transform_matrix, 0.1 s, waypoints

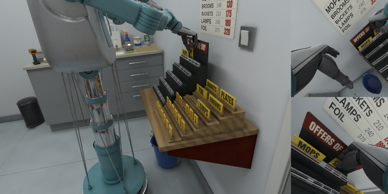R 559 -33 259, 16 -1 -99, 98 -8 16, 0, tips 15 40 125, 16 55 126, 7 44 66. L 432 220 398, 0 0 -100, -100 0 0, 96, tips 15 12 123, 21 -106 124, 4 -106 125. Base. Camera 164 -1015 479, 11 90 -42, 98 -16 -9
right matrix: 0.078 0.983 0.164 0.559 0.997 -0.078 -0.008 -0.033 0.005 0.164 -0.987 0.259; gripper: 0.000; thumb: 0.015 0.040 0.125; index: 0.016 0.055 0.126; middle: 0.007 0.044 0.066
left matrix: 0.000 -1.000 0.000 0.432 -1.000 0.000 0.000 0.220 0.000 0.000 -1.000 0.398; gripper: 0.096; thumb: 0.015 0.012 0.123; index: 0.021 -0.106 0.124; middle: 0.004 -0.106 0.125
base: 0.000 0.000 0.000

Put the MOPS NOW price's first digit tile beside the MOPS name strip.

right matrix: 0.098 0.982 0.160 0.557 0.995 -0.100 0.006 -0.033 0.022 0.159 -0.987 0.256; thumb: 0.015 0.047 0.123; index: 0.017 0.048 0.124
base: 0.000 0.001 -0.001
